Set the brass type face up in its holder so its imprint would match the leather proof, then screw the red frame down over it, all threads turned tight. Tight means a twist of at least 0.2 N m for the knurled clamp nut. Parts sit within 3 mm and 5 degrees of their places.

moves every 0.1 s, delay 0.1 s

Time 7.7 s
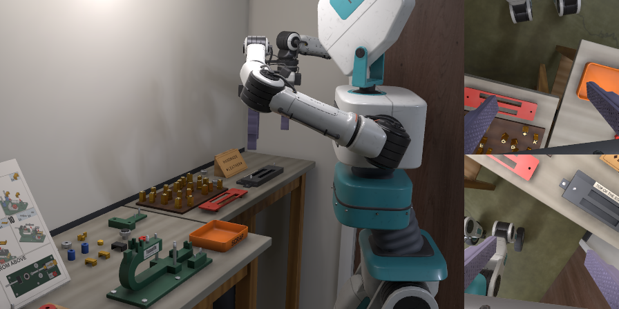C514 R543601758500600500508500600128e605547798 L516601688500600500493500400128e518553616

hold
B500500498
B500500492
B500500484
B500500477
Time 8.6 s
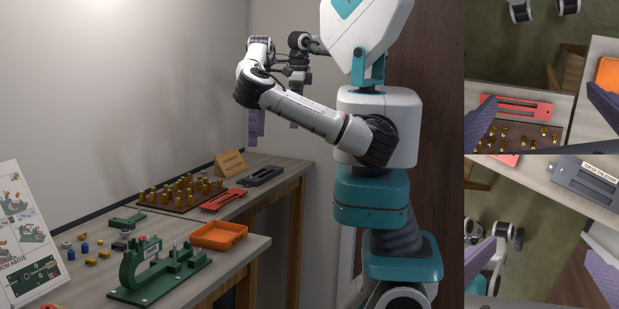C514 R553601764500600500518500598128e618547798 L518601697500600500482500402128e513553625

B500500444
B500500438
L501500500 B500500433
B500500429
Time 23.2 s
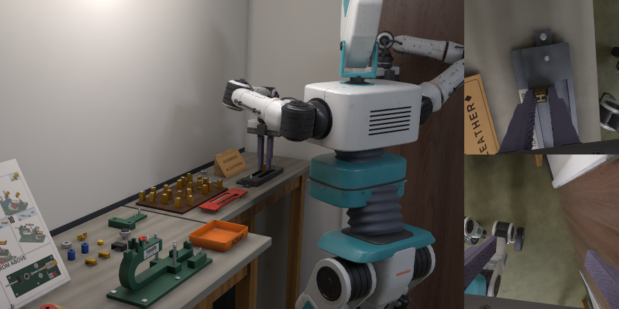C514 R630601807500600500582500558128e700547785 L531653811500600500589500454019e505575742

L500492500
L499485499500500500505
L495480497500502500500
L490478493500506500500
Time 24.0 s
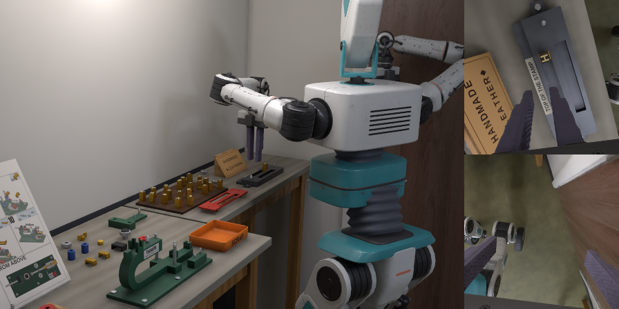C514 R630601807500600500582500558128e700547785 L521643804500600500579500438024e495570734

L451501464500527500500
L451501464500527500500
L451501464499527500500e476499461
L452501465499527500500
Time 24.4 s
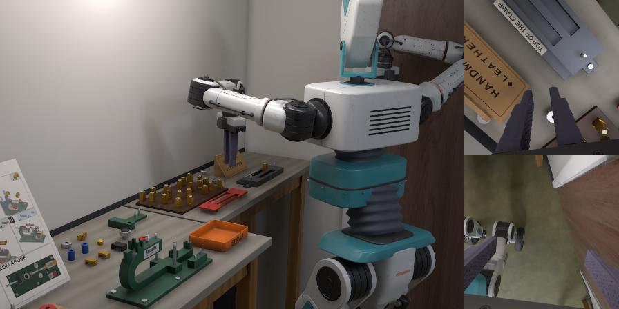C514 R630601807500600500582500558128e700547785 L497644786500600501543501410024e479571715

L455500467499526500500
L459501470499524500500
L466501476499519500500
L475502482500514501500
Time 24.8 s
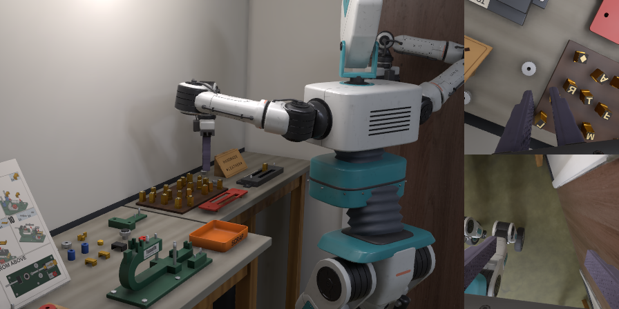C514 R630601807500600500582500558128e700547785 L479644773501600500510500400024e471572698

L486505490500508501500
L495508496
L499506500499501500500
hold
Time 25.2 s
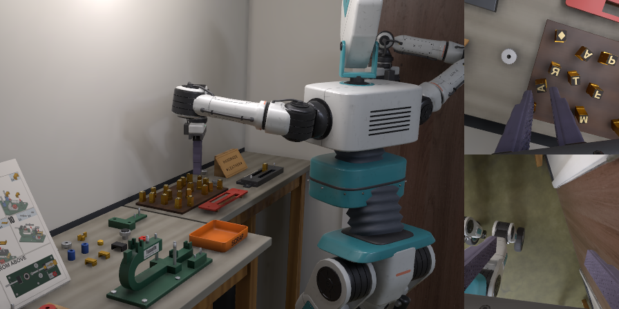C514 R630601807500600500582500558128e700547785 L472646768500600500496500400024e469573693

hold
hold
L500506500
L500512500
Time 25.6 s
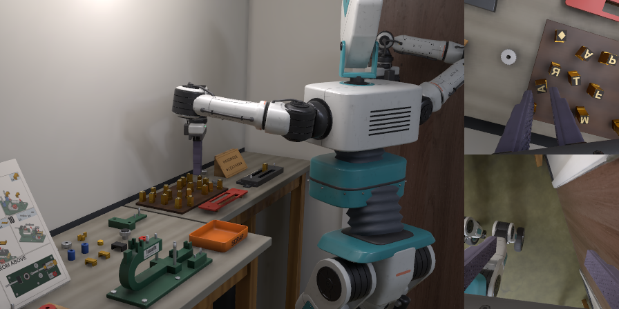C514 R630601807500600500582500558128e700547785 L472647768500600500495500400024e470573693

L500514499501500501500
L501512499501500501476
L501507499
hold
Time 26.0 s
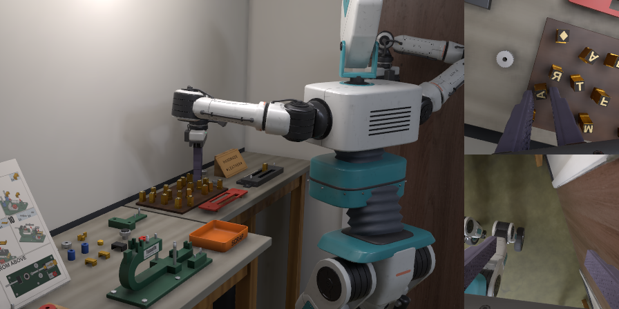C514 R630601807500600500582500558128e700547785 L472652768500600500495500400024e469576693

hold
L500499500
L500492501
L500483501
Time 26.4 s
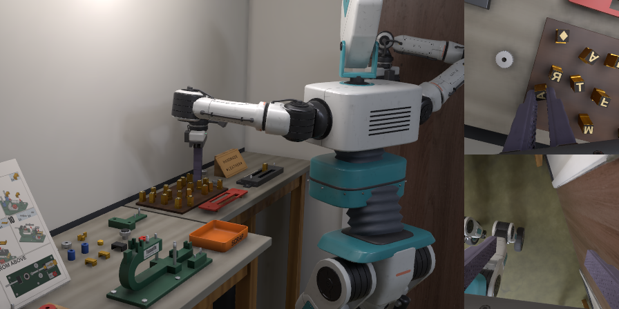C514 R630601807500600500582500558128e700547785 L472652768499600500495500400014e469576693

L501474501500499500500
L504470503500497500500
L514477510500492500500e504487509
L526489517500485500500e507489520
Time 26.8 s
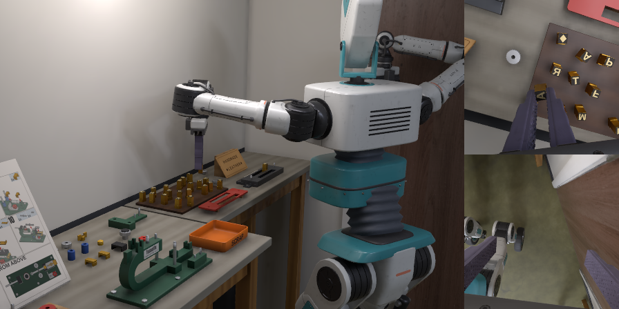C514 R630601806500600500582500558128e700547785 L474641769499600501499501400014e470572693

L538497526500478500500e511492531
L546500532500473499500
L550500534500471499500
L551501534501471500500
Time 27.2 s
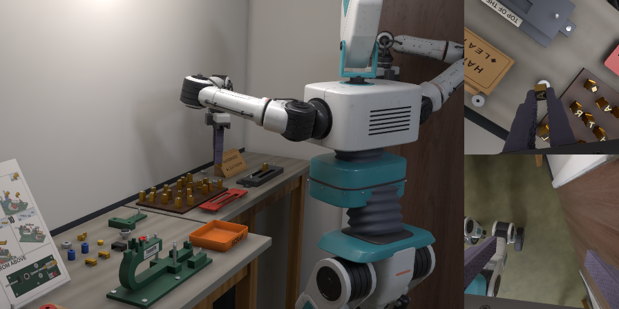C514 R630601807500600500582500558128e700547785 L489639779499600500529500404014e474568706

L551500535501470500500
L550500534501470499500
L547500532501472499500
L542500529501475500500
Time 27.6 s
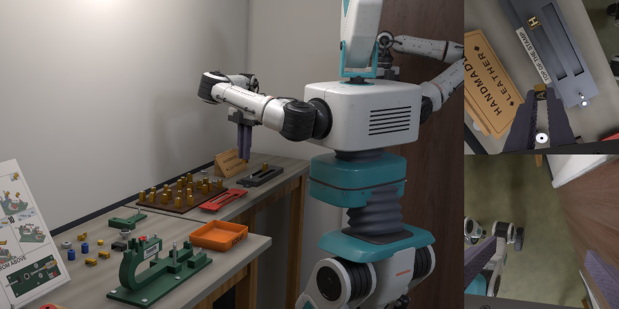C514 R630601807500600500582500558128e700547785 L514640796500600500572500431014e486567724

L534501523500480500500
L525503517500485500500
L513506510501492500500
L504509503501497500500e503500502
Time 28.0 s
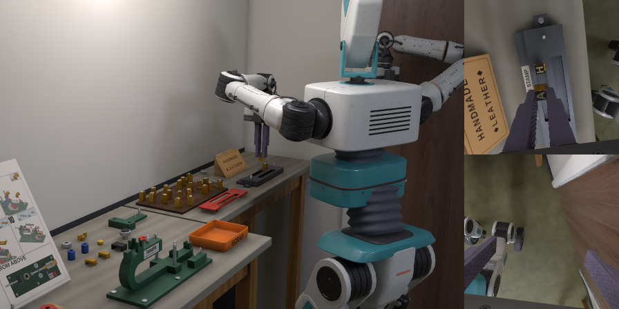C514 R630601807500600500582500558128e700547785 L528641806500600499588500453014e499568736

L500512500
L500514500
L500514500
L500511500
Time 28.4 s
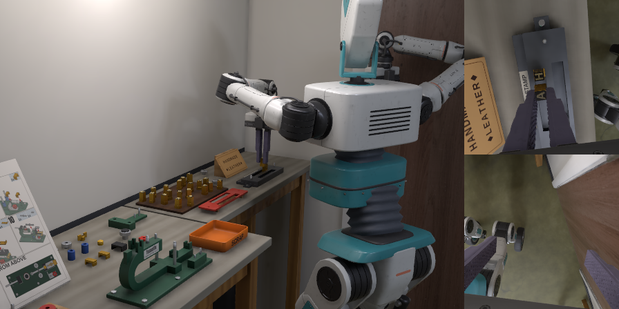C514 R630601807500600500582500558128e700547785 L528646806500600500589500454014e499570737

L500506500
hold
hold
L501500501500500499500
L502500502
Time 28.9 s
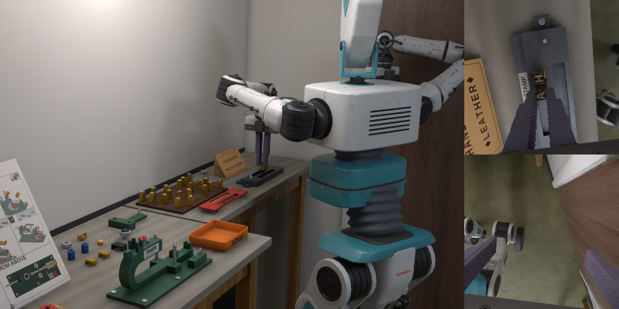C514 R630601807500600500582500558128e700547785 L528649806500600500589500454014e499571738

L501504502
L501507501
L502508502
L502507504
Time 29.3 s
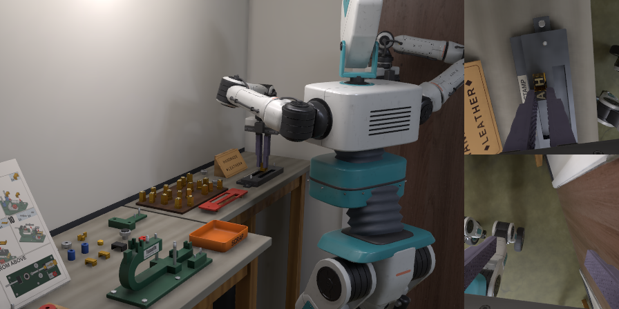C514 R630601807500600500582500558128e700547785 L529650807501600500589499454014e500572738

L501504503
hold
hold
L501501502501500500510
L501501502501500500505
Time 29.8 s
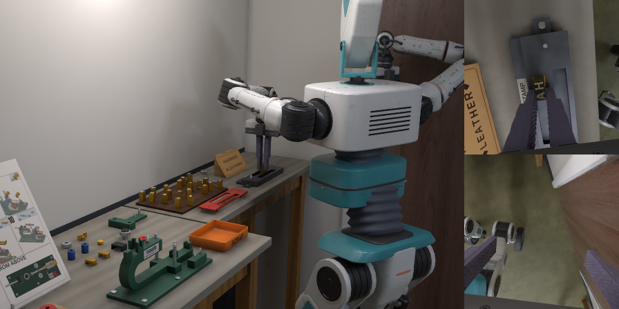C514 R630601806500600500582500558128e700547785 L529652808500600499589499454014e501573739

hold
hold
L500496500
L499488500
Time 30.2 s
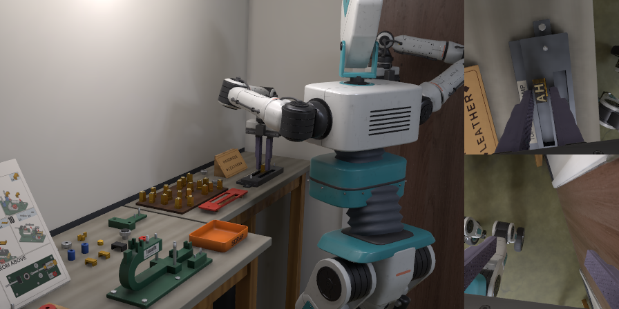C514 R630601807500600500582500558128e700547785 L530652808500600500589500454024e501574739

L497481498500501500504
L494478494500503500500
L485482485500506500500
L474492474500511500500
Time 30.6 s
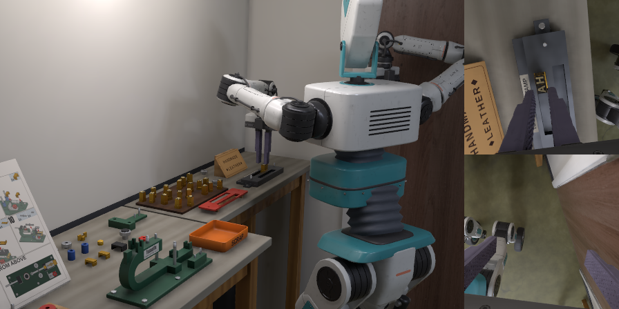C514 R630601807500600500582500558128e700547785 L528645807500600500588500452019e500570737

L465498466500515500500
L460500460499517499500
L457501458499518500500
L457501457499519500500
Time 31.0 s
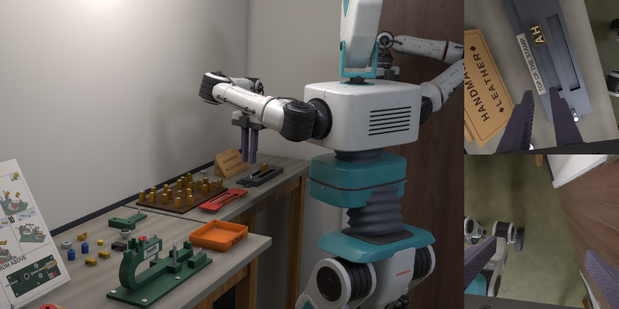C514 R630601807500600500582500558128e700547785 L514643793500600501576500435023e485568723

L457501457499519500500
L457501458499518500500e479499453
L457500458499518500500
L457500458499519500500
